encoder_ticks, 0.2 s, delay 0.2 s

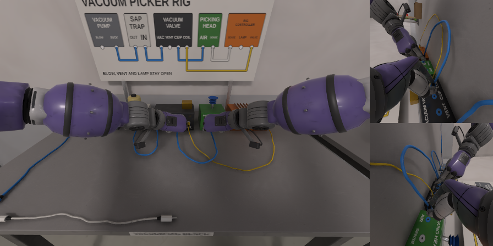R joints 154 35 -140 94 57 2 -7, 684 -107 68, 77 -1 -64, 1 100 0, 2, tips 13 35 124, 16 59 125, 7 45 62, -10 43 56. L joints 144 31 -123 93 57 -11 -11, 684 33 67, 77 1 -64, -1 100 0, 2, tips 14 -35 124, 16 -59 125, 6 -45 63, -11 -43 56. Torso joints 274. Base. Head 0 31. Camera 215 0 379, 86 0 -52, 0 -100 0
3800,2445,453,3117,2702,2072,1964,2,13,35,124,16,59,125,7,45,62,-10,43,56,3682,2406,648,3104,2700,1918,1925,2,14,-35,124,16,-59,125,6,-45,63,-11,-43,56,274,0,0,2048,2049,2401

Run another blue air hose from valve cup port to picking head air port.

3791,2438,450,3106,2699,2083,1966,0,16,44,122,17,51,123,7,45,62,-10,42,56,3687,2395,627,3092,2715,1942,1915,0,15,-42,122,17,-52,123,6,-45,63,-11,-43,56,274,0,0,2048,2049,2401
